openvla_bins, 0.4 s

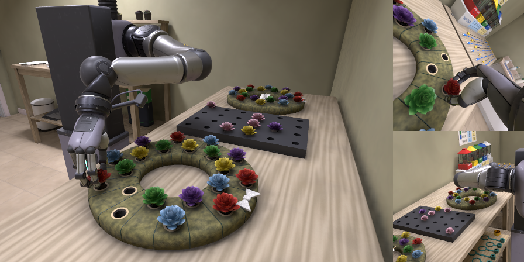R -191 84 455, -1 92 39, -4 39 -92, 37, tips 13 13 105, 20 63 106, 5 63 105, -8 36 48. Base. Camera 1177, 1 -92 -39

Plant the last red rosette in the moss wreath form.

128 131 129 128 128 128 77 129 128 128 128 128 128 128 128 128 128 128 128 128 128 128
